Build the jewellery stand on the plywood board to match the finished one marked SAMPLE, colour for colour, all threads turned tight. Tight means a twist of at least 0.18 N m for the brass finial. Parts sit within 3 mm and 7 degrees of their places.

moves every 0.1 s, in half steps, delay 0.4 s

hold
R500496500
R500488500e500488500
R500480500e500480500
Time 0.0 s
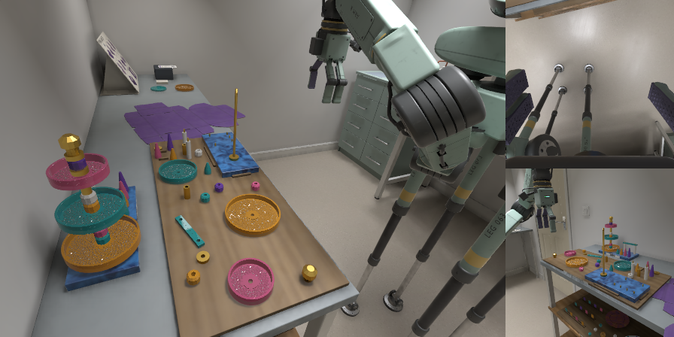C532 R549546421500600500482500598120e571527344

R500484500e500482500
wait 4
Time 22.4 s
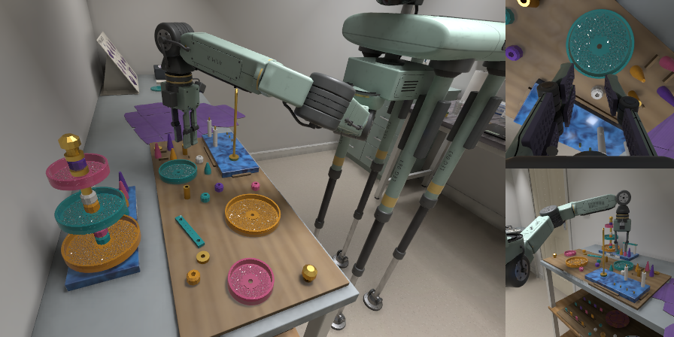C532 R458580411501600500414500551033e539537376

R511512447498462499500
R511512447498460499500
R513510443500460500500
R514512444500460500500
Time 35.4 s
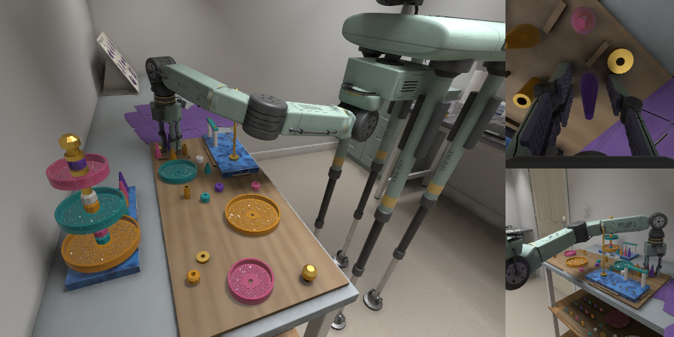C532 R437604447500600500412500547038e511555398

hold
hold
hold
hold
hold
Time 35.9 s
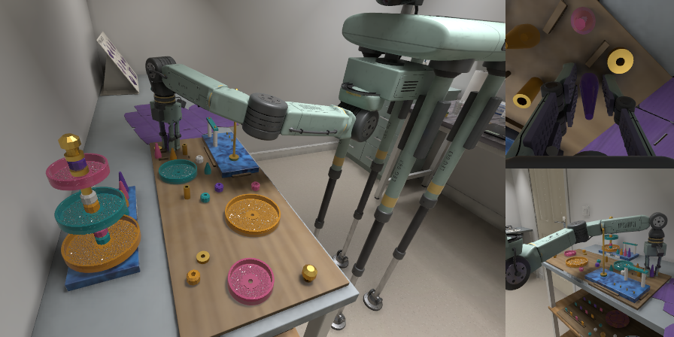C532 R437604447500600500412500547028e511555398

R502494501
R505482504
R515464512500498500500
R528446523500494500500
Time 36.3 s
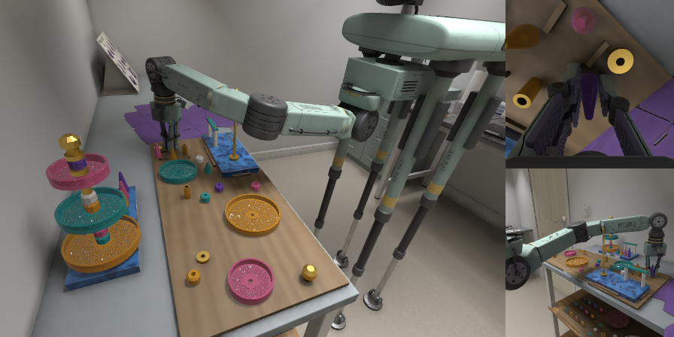C532 R437604447500600500412500547019e511555398

R540430536500486500500
R550422544501478498500
R557422549501474498500
R562428553501472498500
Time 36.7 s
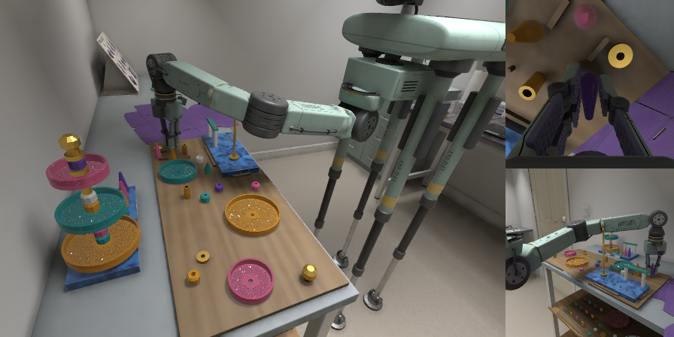C532 R438600448500600500411500546018e512553398

R571436556500468500500
R579450559500466500500
R587472553501468498500
R593494547501470498500
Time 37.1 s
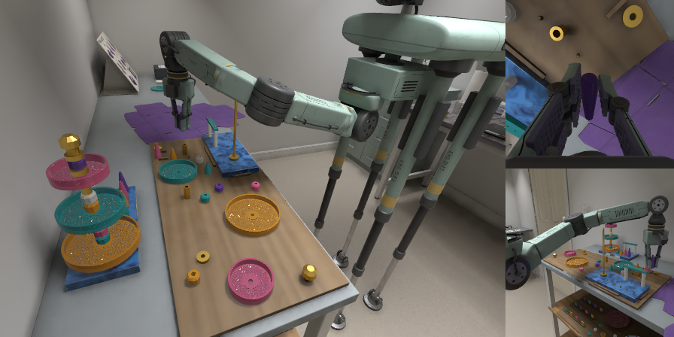C532 R447585457500600500406500534018e514545399

R593520536501474498500
R586542527501480498500
R567562516501486496500
R543576510
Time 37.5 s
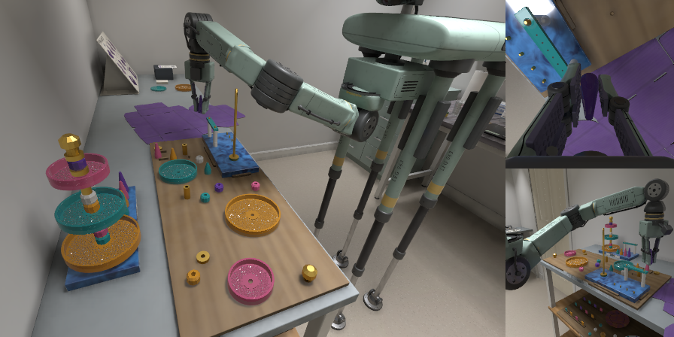C532 R463575468499600499401499512018e517536399

R526572505
R510552502
R504530501
hold
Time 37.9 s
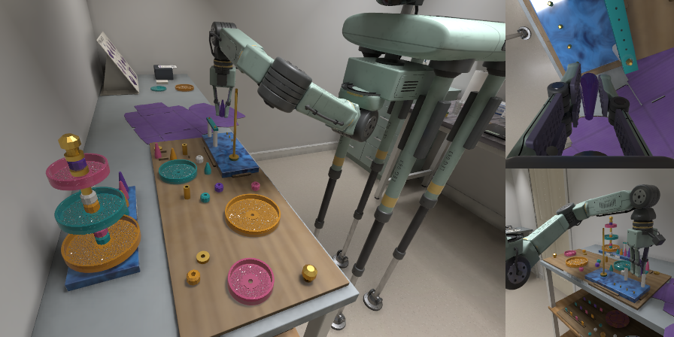C532 R480582474499600499400499497018e521536395

R500502500
hold
hold
hold
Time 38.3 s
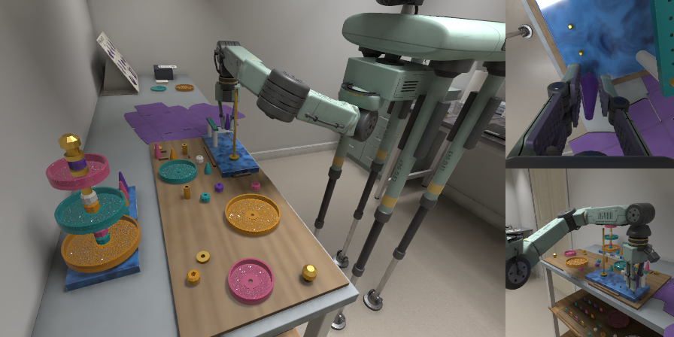C532 R483593474500600499400500496018e520540393

Re504492500
Re512472502
Re519454505
Re518458504
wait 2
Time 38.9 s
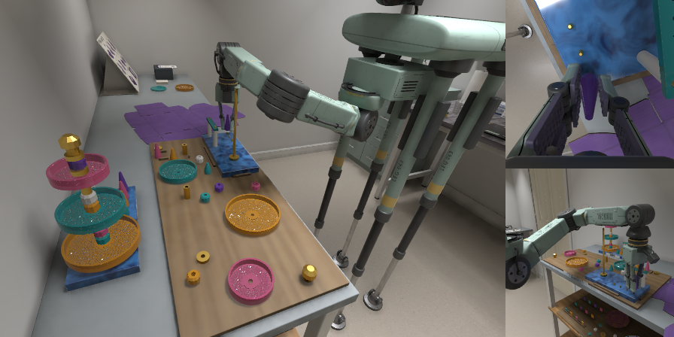C532 R483594474500600499400500496018e520540393

hold
hold
R500502500
R498506499e496510499
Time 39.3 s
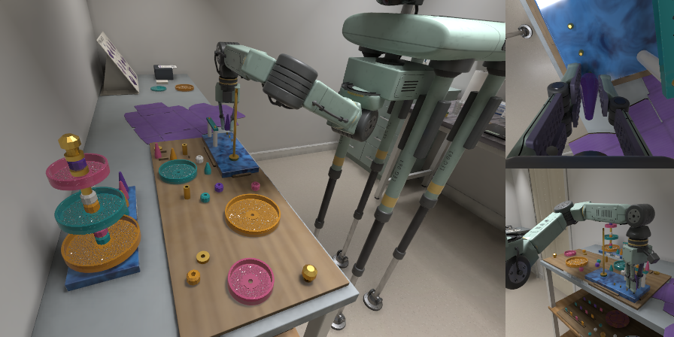C532 R483594475500600499400500496018e523533394

R498510499499500502500e492518497
R498510499e491522497
R500512500e490522498
R500512500e492518497
R502514501
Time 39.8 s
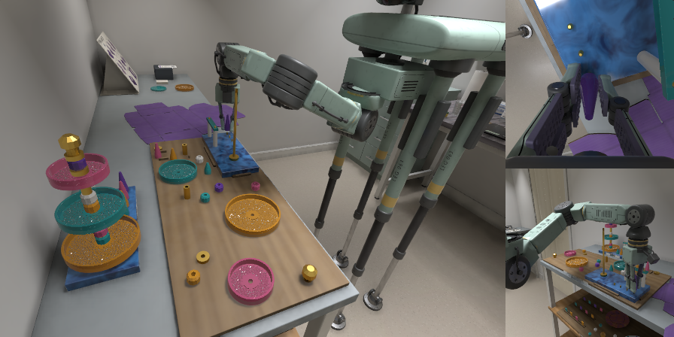C532 R483594474500600499400500496018e523533393

R500512500
R500512500
R500508500
hold
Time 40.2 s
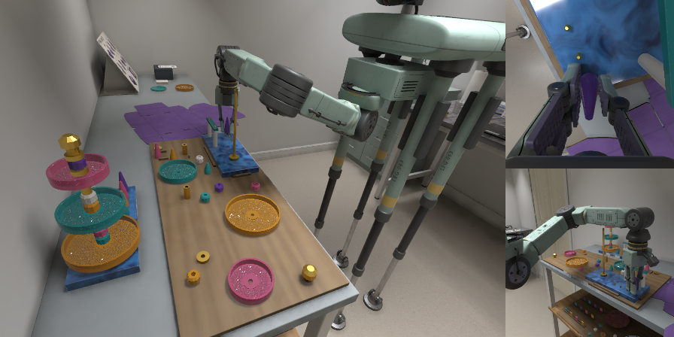C532 R483597474499600499400499496018e521538393

hold
R500502500500500500519
hold
hold
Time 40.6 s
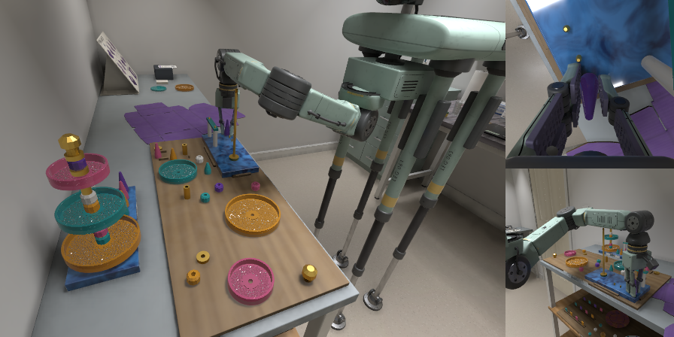C532 R483599474499600499400499496018e521539392

hold
hold
hold
R500494500500498500500
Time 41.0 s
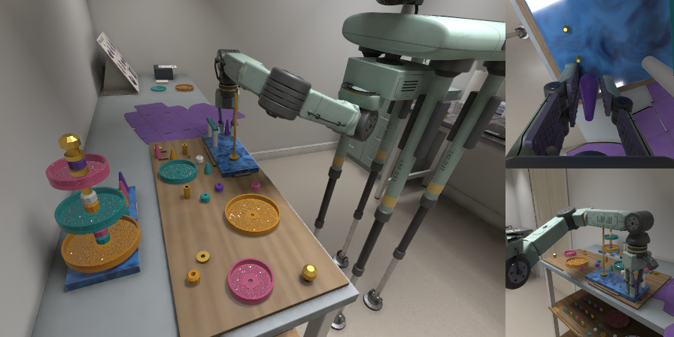C532 R483599474499600499400499496027e521539392

R500480500500496500500
R500464500500490500500e497506503
R498452499500480500500e495510502
R496448499501470498500
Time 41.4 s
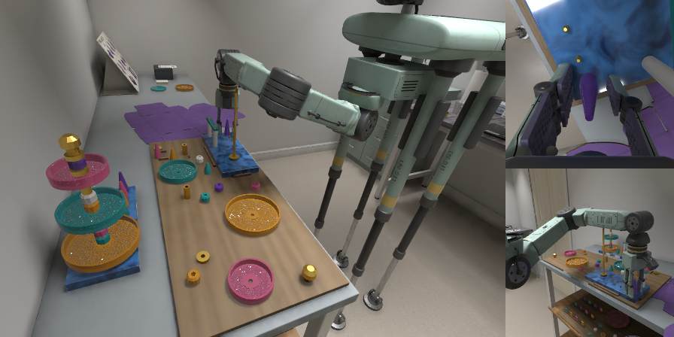C532 R483599474499600499400499496038e521539392

R496448499500464500500
R496454499500462500500
R495456496500460500500
R493458495500458500500e497494508
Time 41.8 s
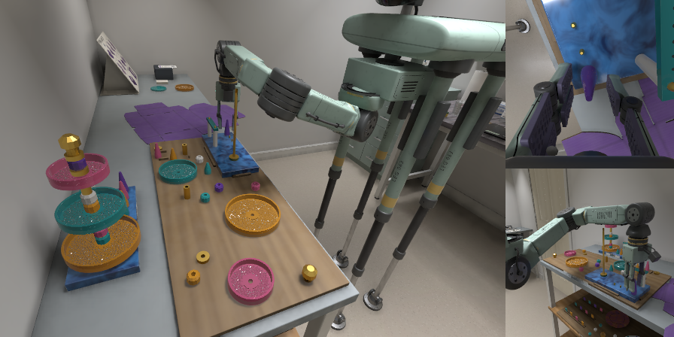C532 R483591474499600500401499486038e520539393

R493460495500458500500e493502506
R491466495500460500500e498494506
R488468491500460500500
R486468491500458500500
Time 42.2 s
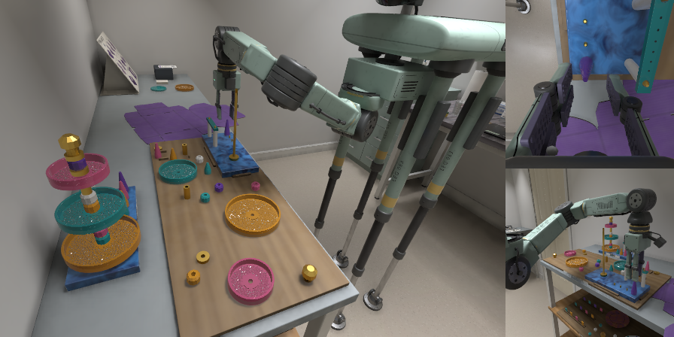C532 R482582474500600500409500460038e523533394

R484472490500460500500e502490507
R481476489500460500500e493506506
R479482488500460500500e494504504
R478486485500460500500
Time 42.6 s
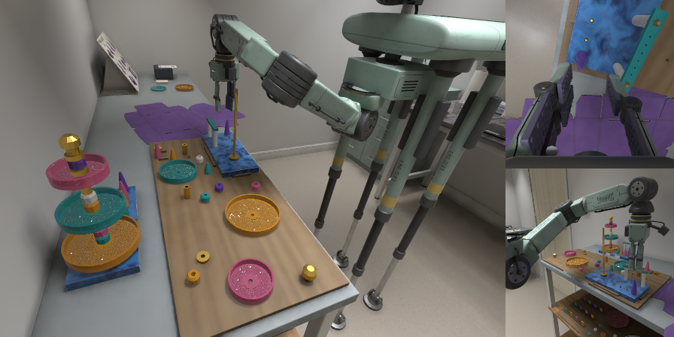C532 R480574472500600500424500435038e523532395

R476490485500460500500
R475496482500460500500
R474500484500458500500
R474502484500460500500
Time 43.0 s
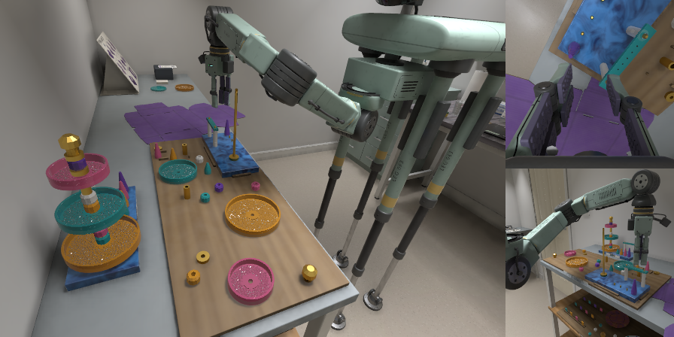C532 R476570470500600500446500416038e522531396

R476506485500460500500e496508500
R475508482499458502500e488522498
R476508485499460502500e490518498
R476506485500460500500
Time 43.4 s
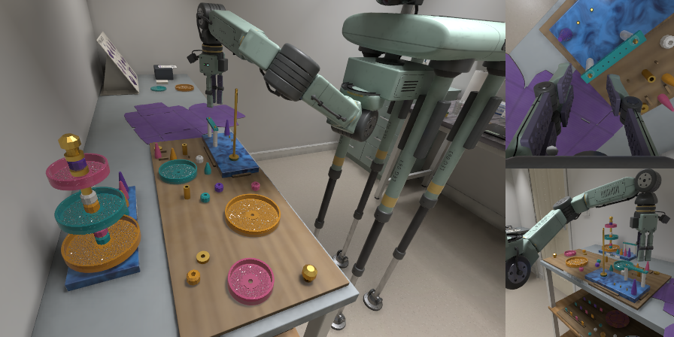C532 R471569467501600500473500404038e524528396

R478506485500460500500
R476508485500460500500
R476506485500460500500
R476506485500458500500
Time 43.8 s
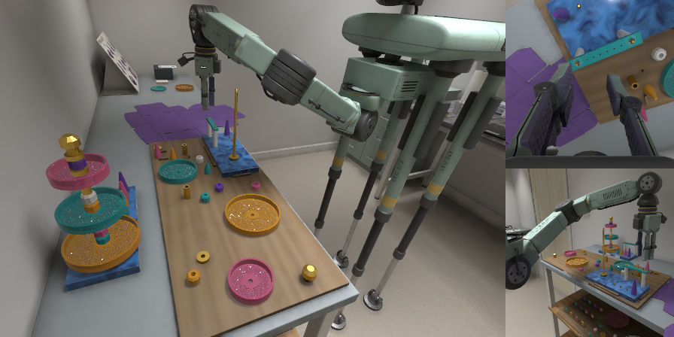C532 R466570463500600500501500400038e522531396

R476504485499460502500
R476504483499460502500e497502503
R476504483500460500500e487520500
R476508483500460500500e487522500
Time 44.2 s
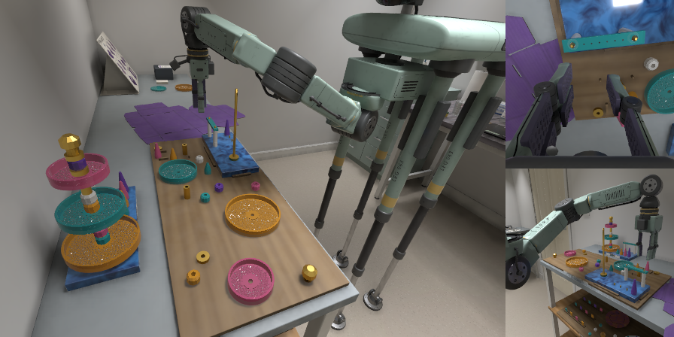C532 R461572460501600500530500405038e522530397

R476508483500460500500e493510502
R478508484500460500500
R479506482500460500500
R477508481497460501500
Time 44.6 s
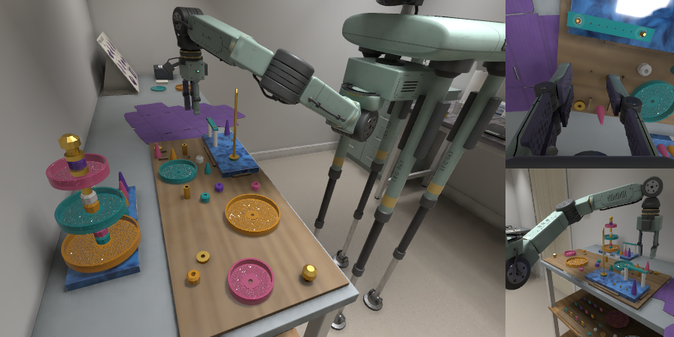C532 R456572457501600501556500417038e521531397

R476510478499458502500
R477510481500458500500
R478512479500460500500
R478512479500460500500
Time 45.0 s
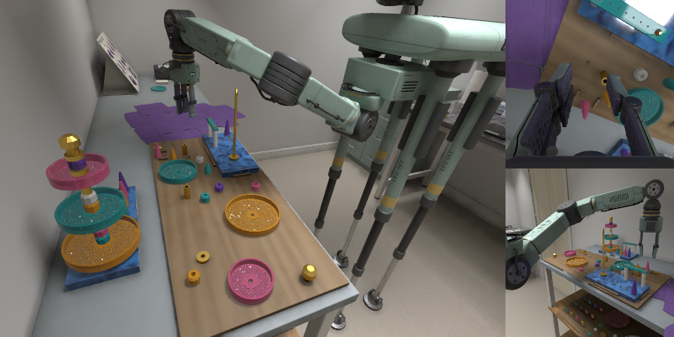C532 R451574453501600501577500436038e520532398

R476514478500460500500
R476514478500460500500
R476516478499460502500
R477516476499460502500
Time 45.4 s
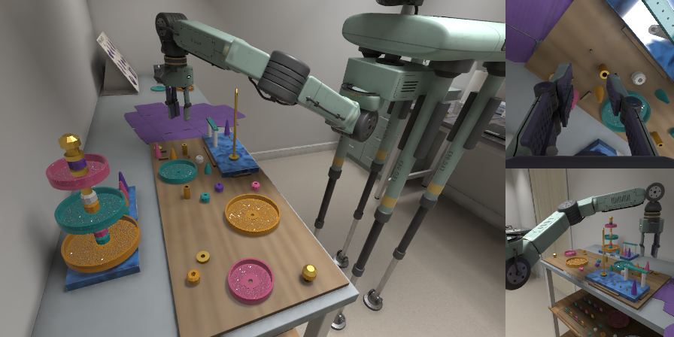C532 R447576449501600500592500462038e520532399

R476516474500460500500
R474518473500460500500
R472522473500460500500
R471524470499460502500
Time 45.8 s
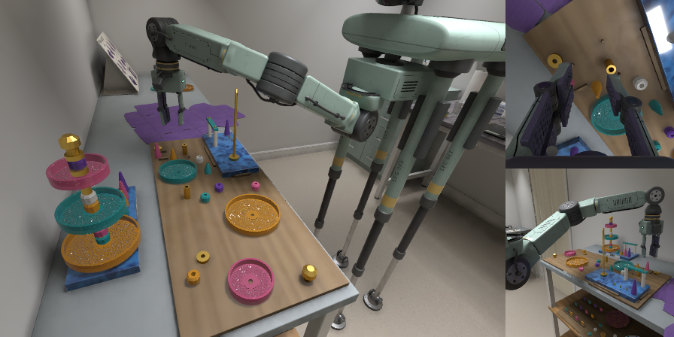C532 R442579444500600500599500490038e519533399

R469526469499462502500
R472524473500468500500
R479524477500478500500
R487520484
